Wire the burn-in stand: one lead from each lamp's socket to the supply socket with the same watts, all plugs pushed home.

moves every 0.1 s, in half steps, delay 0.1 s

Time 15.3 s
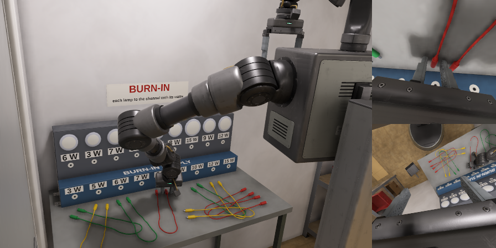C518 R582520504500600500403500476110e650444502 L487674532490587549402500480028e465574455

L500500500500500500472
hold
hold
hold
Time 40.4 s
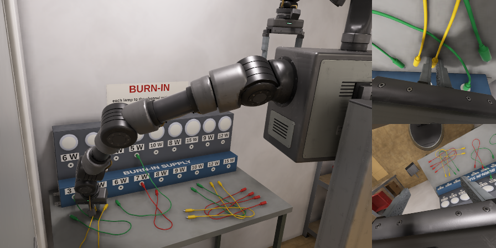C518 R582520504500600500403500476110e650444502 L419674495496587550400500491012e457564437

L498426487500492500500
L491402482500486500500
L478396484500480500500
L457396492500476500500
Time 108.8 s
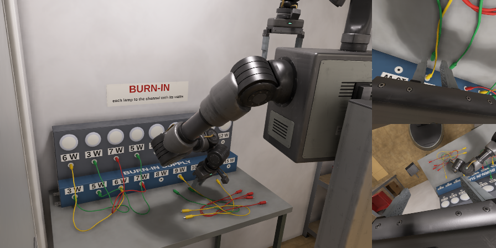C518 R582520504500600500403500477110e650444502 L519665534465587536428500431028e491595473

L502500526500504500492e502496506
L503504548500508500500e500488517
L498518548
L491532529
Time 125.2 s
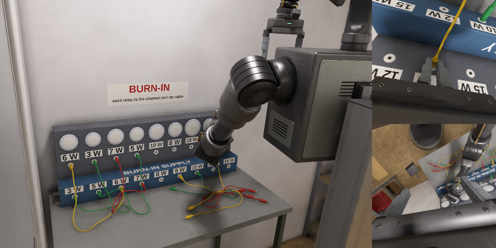C518 R582520504500600500403500477110e650444502 L536639589476586544411499454011e527601490

hold
hold
hold
hold
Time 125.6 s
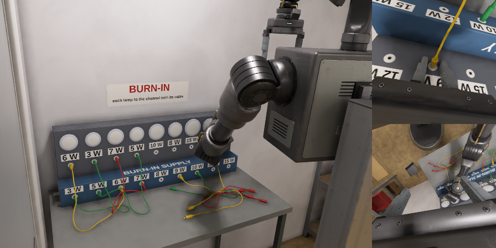C518 R582520504500600500403500477110e650444502 L536639589476586544411499454028e527601490

hold
L506488488
L516468471500498500500
L529460441500494500500
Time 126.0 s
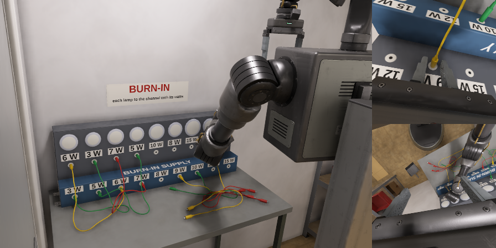C518 R582520504500600500403500477110e650444502 L536637587476586544411499454028e527602490

L542470412500486500500
L529494391500480500500
L493518383500474500500
L452536394499472498500
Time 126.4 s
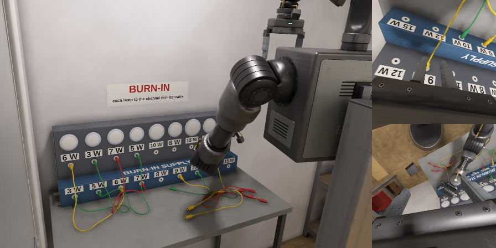C518 R583520504500600500403500477110e650444502 L541633567471586542418500443028e521608478

L421546407499468498500
L407548417499468498500e443512426
L401548424498468501500e445508426
L403548425498468501500
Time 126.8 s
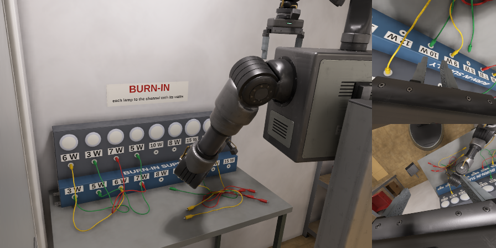C518 R582520504500600500403500477110e650444502 L526642551465587535430500429028e512610466

L401550426500468500500
L406556433500472500500
L412566438500476500500
L431572454500482500500
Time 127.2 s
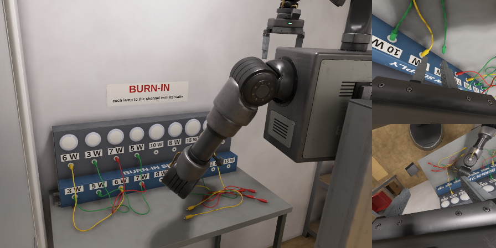C518 R582520504500600500403500477110e650444502 L505654536458587526448500415028e501611448

L458570477500488500500
L482554493
L497526500
L501506502
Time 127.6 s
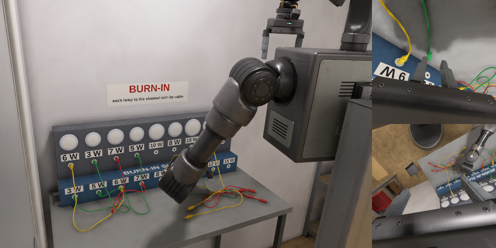C518 R582520504500600500403500477110e650444502 L499665532456587524452500412028e500611445

L500500500500498500500
hold
hold
L494510512500494500500
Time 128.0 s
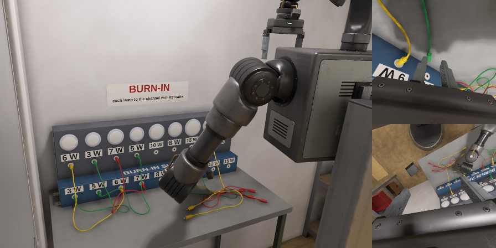C518 R582520504500600500403500477110e650444502 L499665532456587523453500412028e500611446

L485522523501486502500
L480530530501480502500
L477530527500480500500
L480528520500486500500
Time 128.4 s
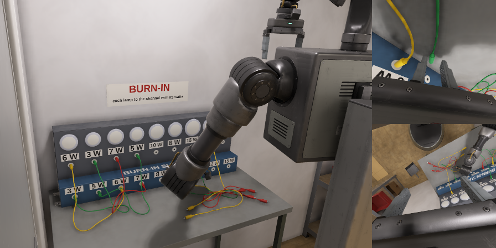C518 R582520504500600500403500477110e650444502 L495671537453586518464500407028e503611453

L483524510
L491514504
L496506501500500500500
L500500500
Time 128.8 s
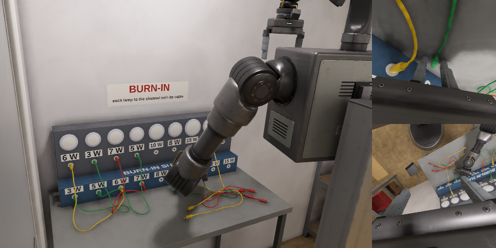C518 R582520504500600500403500477110e650444502 L493674539453586517467500406028e504611455

hold
hold
hold
hold
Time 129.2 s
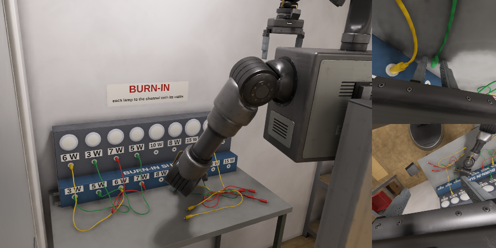C518 R582520504500600500403500477110e650444502 L493674539453586517467500406028e504611455

L500498500
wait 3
L500500500500500500472
hold
hold
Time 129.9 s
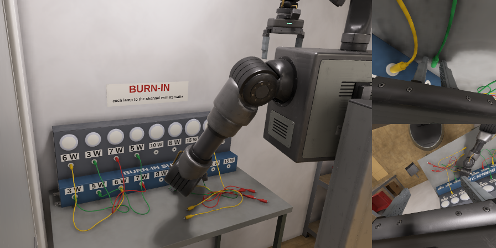C518 R582520504500600500403500477110e650444502 L493674539453586517467500406019e504611455

hold
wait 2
L502486496
L504460492500504500500
L504432485500514500500
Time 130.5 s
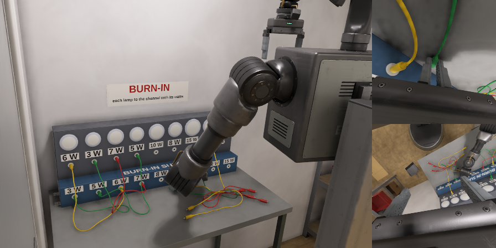C518 R582520504500600500403500477110e650444502 L493673539453586517467500406012e504611455

L503414478500528500500
L498402477499542498500
L487398482500552500500
L468406501500556500500
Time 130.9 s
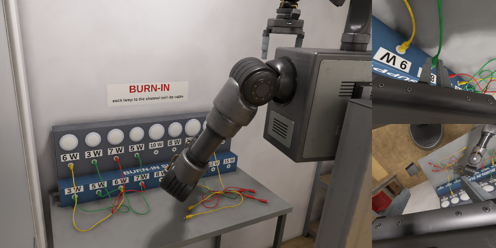C518 R582520504500600500403500477110e650444502 L494657535457587525450500413012e501611445

L448420524500556503500
L438442544500552503500
L437462566500548503500
L447482574500538500500
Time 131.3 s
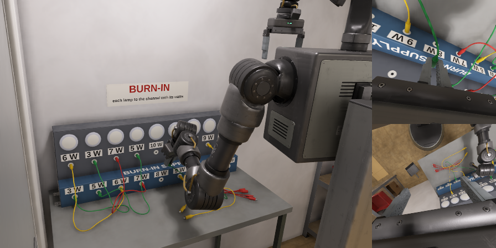C518 R582520504500600500403500477110e650444502 L483640540471587541419500442012e528619454

L458492568500524500500
L473498547500512500500
L487498522
hold
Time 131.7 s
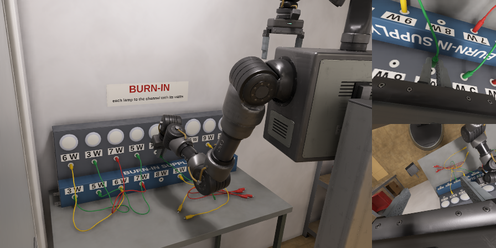C518 R582520505500600500403500477110e650444502 L476638551477587544411500454012e527615465

L503498500
hold
hold
hold
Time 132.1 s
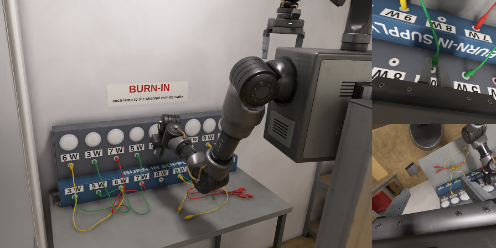C518 R582520504500600500403500477110e650444502 L476638552477587544411500455012e526615465

hold
L500500500
hold
L500500500
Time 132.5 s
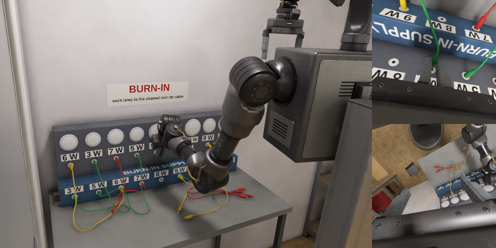C518 R582520504500600500403500477110e650444502 L476638552477587544411500455012e526615465

hold
hold
L496500508
L491498519
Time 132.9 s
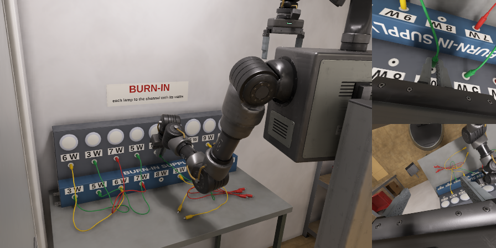C518 R582520504500600500403500477110e650444502 L475638552477587544411500455012e526615466

L488498524501500502500
L488500524
L488502524503500500500
L489500526504500502500
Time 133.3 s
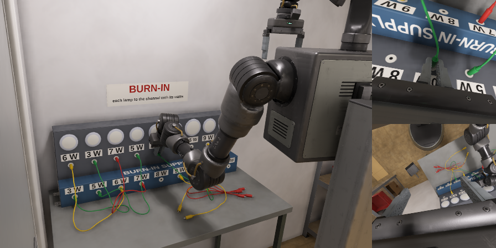C518 R582520504500600500403500476110e650444502 L473638556477587544411500454012e523613467

L489500526
hold
hold
L494500519
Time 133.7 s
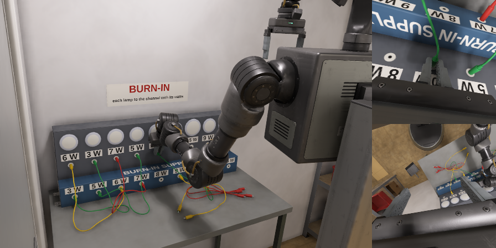C518 R582520503500600500403500476110e650444502 L473638557477587544411499454012e521612469

L495500516
hold
L497500512
L500500503500500500500
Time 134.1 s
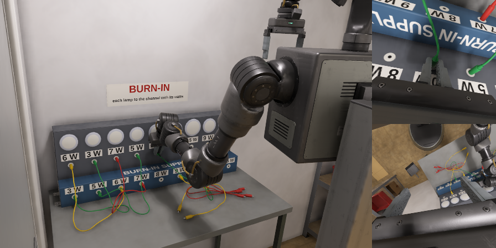C518 R583520503500600500403500477110e650444502 L473638557476586544411499454012e521613468

L500500497
hold
hold
hold
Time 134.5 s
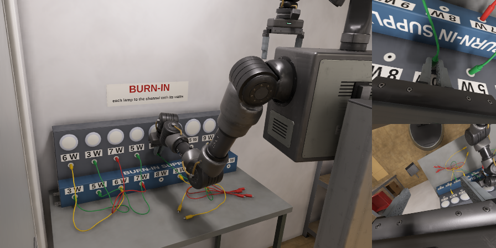C518 R582520504500600500403500477110e650444502 L473638557476587544411499454012e522613468

hold
L502500499500500500516
hold
L502500499
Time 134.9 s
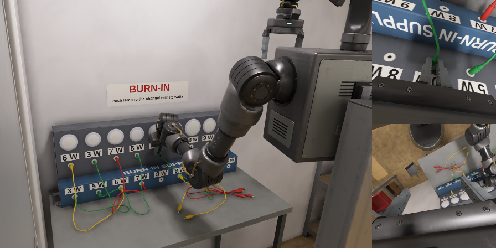C518 R582520504500600500403500477110e650444502 L473638557476586544411499454018e522613468

hold
hold
hold
hold
Le515500507
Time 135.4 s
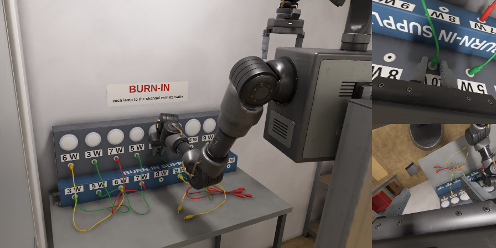C518 R582520504500600500403500477110e650444502 L473638557476586544411499454028e522613468

L502498499
L511482484
L520460463
L536460431
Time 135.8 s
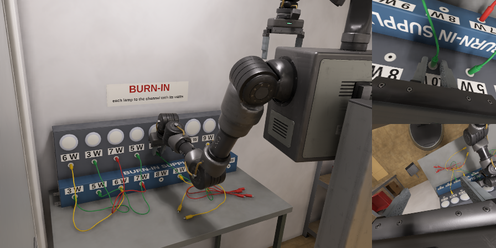C518 R582520504500600500403500477110e650444502 L474636555476586544411499454028e526614467

L551472400
L559484384e580534431
L560488383e582528429
L550500403e571518438
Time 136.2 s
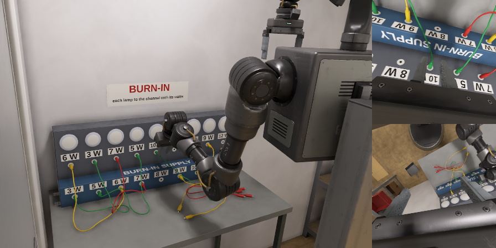C518 R582520504500600500403500477110e650444502 L482631538476586545411499454028e537619459

L534512432e556510451
L517514463e530504470
Le510502487
hold
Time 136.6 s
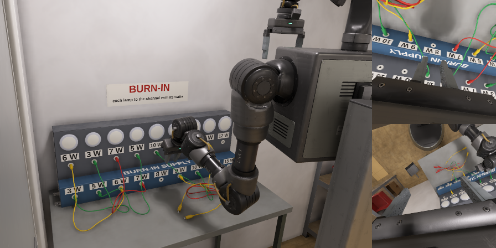C518 R582520504500600500403500477110e650444502 L490632523476586544411499454028e549622448

hold
hold
hold
hold
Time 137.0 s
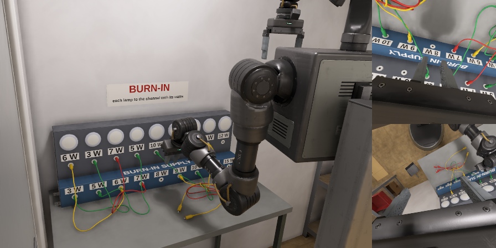C518 R582520504500600500403500477110e650444502 L490632523476586544411499454028e549622448

hold
L503500500
hold
L502498499
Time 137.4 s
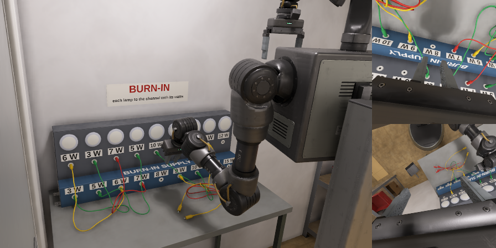C518 R582520504500600500403500477110e650444502 L490632523476586544411499454028e549622448

hold
hold
hold
L500502500500498497500
L501506502501492494500
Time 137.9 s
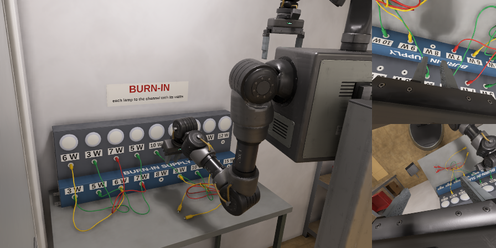C518 R582520504500600500403500477110e650444502 L490632523477587544411500453028e549622449

L503508500500486490500
L504512499501478484500
L507516500501470482500
L510520500502464479500
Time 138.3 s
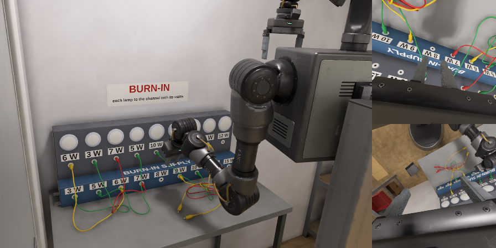C518 R582520504500600500403500477110e650444502 L491634523479588542418507444028e548622449

L510524497501458474500
L512528496501450472500
L514530495500444470500
L514532492499440468500e489500496
